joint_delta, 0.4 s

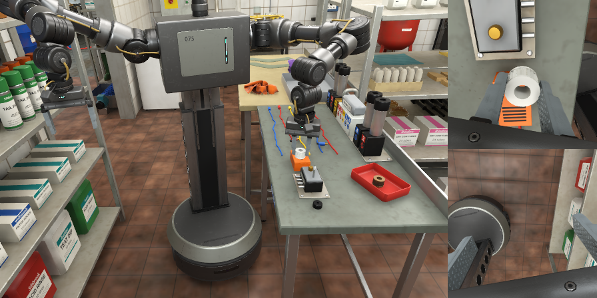R joints -19 121 16 123 -69 21 137, 375 -482 259, 0 0 -100, 0 -100 0, 110. L joints 97 33 -111 109 -72 1 133, 490 241 99, -1 0 -100, -52 -85 0, 34. Torso joints 760. Base. Camera 1327 -231 660, -84 20 -50, 25 97 -4

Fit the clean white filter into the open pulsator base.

R499499500501500499500500 L502476490368509540540496 T501 B500500500
